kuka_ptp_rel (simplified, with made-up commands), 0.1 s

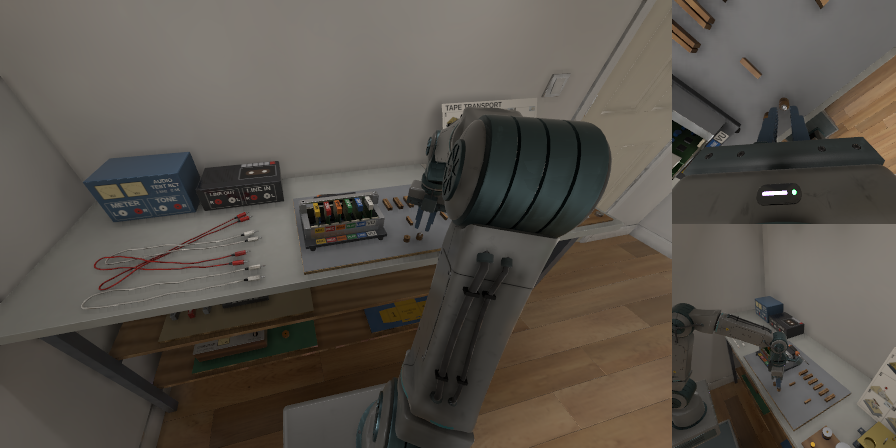R joints 28 12 2 102 -1 66 11, 466 -203 64, 0 0 -100, -61 -79 0, 17. Torso joints 332. Base. Camera 7 134 503, 75 -14 -65, -19 -98 0

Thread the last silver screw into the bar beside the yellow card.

PTP_REL {A1 -0.04, A2 0.31, A3 -0.03, A4 0.66, A5 -0.01, A6 -0.96, A7 0.02}
